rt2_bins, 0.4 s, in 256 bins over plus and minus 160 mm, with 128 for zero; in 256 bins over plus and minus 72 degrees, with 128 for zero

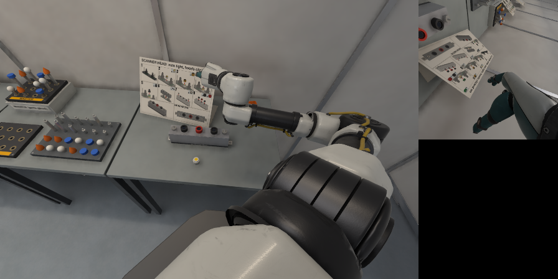R 463 -461 1157, 47 -79 -41, 85 52 -3, 96, tips 15 -12 123, 24 105 124, 6 106 125, -10 40 66, -22 39 60. Base. Head -41 53. Camera 46 -55 1539, 45 -40 -80, -66 -75 0

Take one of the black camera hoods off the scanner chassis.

0 110 132 79 167 150 108 0 128 128 128 128 128 128 128 128 128 128 128 128 128 128 128 128 128 128 128 128
